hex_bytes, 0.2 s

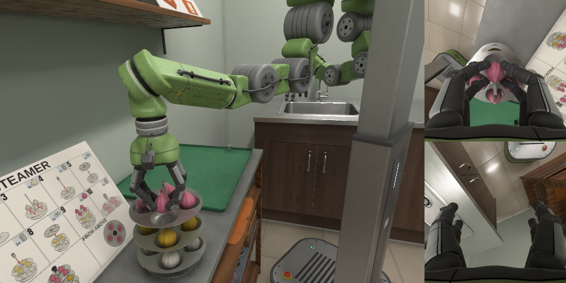R 465 278 1468, 0 100 0, -73 0 -68, 126, tips 18 -74 147, 18 74 147, -18 74 147, -18 -74 147. L -121 292 470, 0 100 0, -100 0 -4, 15, tips 19 15 145, 18 -16 145, -18 -18 146, -18 18 146. Base. Camera 490, -2 33 94, 100 5 0

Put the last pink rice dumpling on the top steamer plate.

8008008008008008000008008008008008008008008008008008008007FE7F6803800800800E51800800800800800800800800800800800800800800800
